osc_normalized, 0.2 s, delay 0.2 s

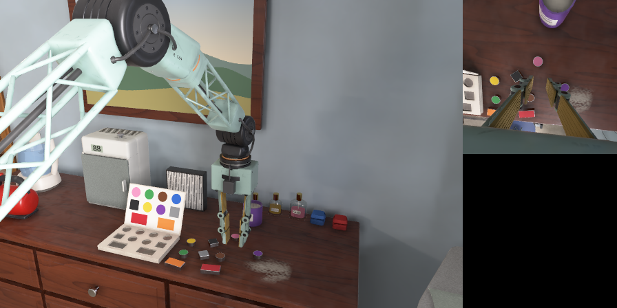R 947 -177 48, 0 0 -100, 0 -100 0, 39. Camera 13 -477 660, 89 30 -33, 32 -95 1

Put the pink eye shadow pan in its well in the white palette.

[0.051, 0.013, -0.003, 0.000, 0.000, 0.000, 0.56]
